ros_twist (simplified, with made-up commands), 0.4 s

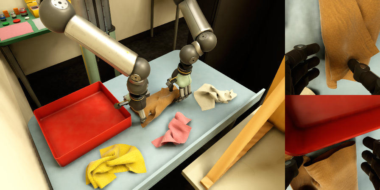R 481 -122 34, -27 13 -95, -95 12 29, 95, tips 0 -57 145, 23 55 147, 0 55 147, -23 55 147. L 520 87 48, -13 -4 -99, -99 0 13, 45, tips 0 34 145, 23 -29 146, 0 -28 146, -23 -28 147. Base. Camera 974 -440 714, -58 41 -70, 60 80 -2

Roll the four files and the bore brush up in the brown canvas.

right_twist: {linear: {x: 0.000, y: 0.000, z: 0.000}, angular: {x: 0.00, y: 0.00, z: 0.00}}
right_gripper: {position: 0.097}
right_thumb: {thumb_x: 0.000, thumb_y: 0.000, thumb_z: 0.000}
right_index: {index_x: 0.000, index_y: 0.000, index_z: 0.000}
right_middle: {middle_x: 0.000, middle_y: 0.000, middle_z: 0.000}
right_ring: {ring_x: 0.000, ring_y: 0.000, ring_z: 0.000}
left_twist: {linear: {x: -0.006, y: 0.000, z: 0.000}, angular: {x: 0.02, y: 0.02, z: 0.00}}
left_gripper: {position: 0.032}
left_thumb: {thumb_x: 0.000, thumb_y: -0.013, thumb_z: 0.000}
left_index: {index_x: 0.000, index_y: 0.006, index_z: 0.000}
left_middle: {middle_x: 0.000, middle_y: 0.006, middle_z: 0.000}
left_ring: {ring_x: 0.000, ring_y: 0.006, ring_z: 0.000}
cmd_vel: {linear: {x: 0.000, y: 0.000}, angular: {z: 0.000}}
